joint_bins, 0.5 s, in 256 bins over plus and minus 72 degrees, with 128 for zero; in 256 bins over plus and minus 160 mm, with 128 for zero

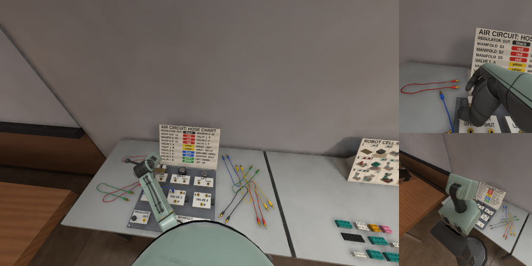R joints -38 13 96 -20 -69 68, 606 361 116, 16 43 -89, 94 -34 1, 11, tips 22 35 128, 23 78 130, 8 52 90, -13 48 79. Torso joints 755. Base. Head 3 44. Camera 112 5 889, 72 4 -70, 5 -100 0

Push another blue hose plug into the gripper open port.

118 148 84 103 133 164 25 128 128 128 128 128 128 128 128 128 128 128 128 128 128 128 128 128 128
